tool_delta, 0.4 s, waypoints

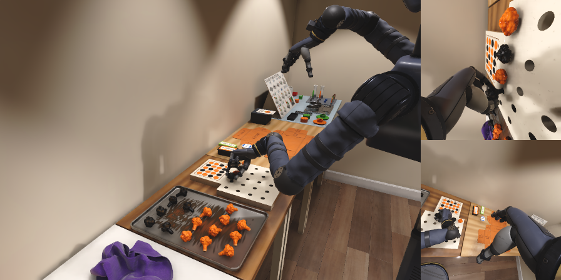R 330 197 1118, 0 100 0, -66 0 75, 96, tips 15 -12 123, 21 106 124, 4 106 125, -13 107 122, -28 104 102. L 94 613 1059, -50 69 -53, 72 0 -69, 19, tips 15 -23 124, 15 -70 125, 6 -45 63, -10 -42 56, -22 -42 51. Base. Camera 673, 0 40 92, 100 -1 0

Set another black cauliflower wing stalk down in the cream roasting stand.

R500500500 L510500510500500500485t501496499i500504499m500500500r499500501l501501501 B500500500
